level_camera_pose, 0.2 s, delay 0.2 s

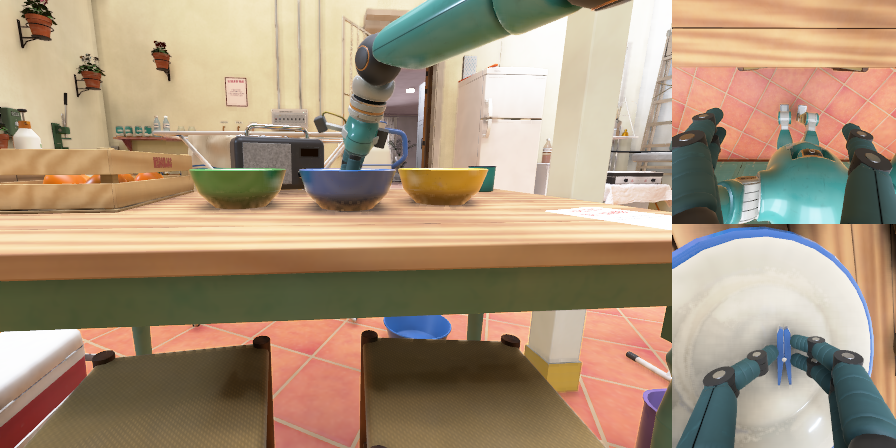R 20 50 628, -19 88 44, 11 -43 90, 12, tips 0 -15 145, 12 14 147, -12 14 146. L -135 -266 240, 0 100 0, 100 0 3, 126, tips 0 75 145, 12 -74 147, -12 -74 147. Camera 83, 0 18 98, 100 0 0
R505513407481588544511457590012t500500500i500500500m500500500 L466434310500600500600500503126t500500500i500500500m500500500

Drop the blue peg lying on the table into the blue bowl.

R505512407481588544511457590023t500494500i500507500m500506500
